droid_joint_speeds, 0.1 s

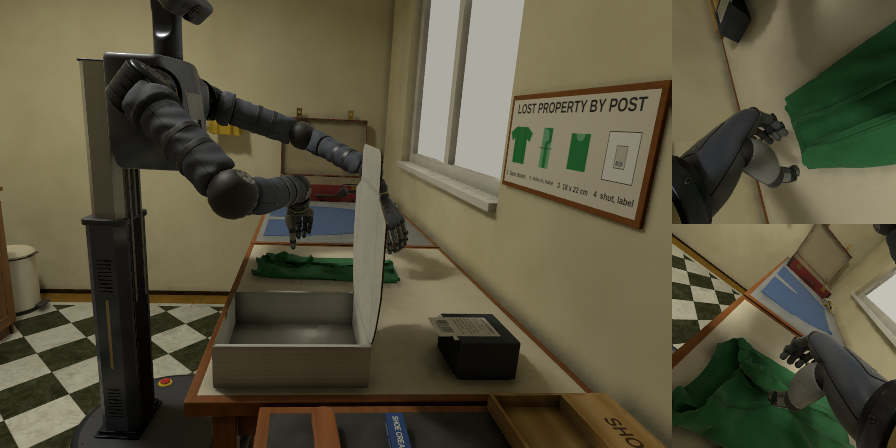R joints 51 30 -83 107 72 -42 -24, 379 57 94, 0 17 -98, -2 98 17, 52, tips 15 13 124, 21 80 125, 4 80 125, -13 81 122, -28 82 110. L joints 73 18 -94 62 73 -49 -30, 658 86 85, 21 37 -91, -33 90 29, 50, tips 14 -14 124, 21 -79 125, 4 -79 126, -12 -79 122, -28 -81 109. Torso joints 740. Base. Camera 495 -1186 442, 0 97 -23, 100 1 5

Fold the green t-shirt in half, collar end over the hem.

[-0.05, 0.04, 0.02, 0.08, -0.18, 0.02, 0.22, 0.46, 0.000, 0.000, 0.000, 0.000, 0.000, 0.000, 0.000, 0.000, 0.000, 0.000, 0.000, 0.000, 0.000, 0.000, 0.000, 0.00, 0.06, 0.01, 0.09, -0.03, -0.02, 0.13, 0.48, 0.000, 0.000, 0.000, 0.000, 0.000, 0.000, 0.000, 0.000, 0.000, 0.000, 0.000, 0.000, 0.000, 0.000, 0.000, 0.000, 0.000, 0.000, 0.00]
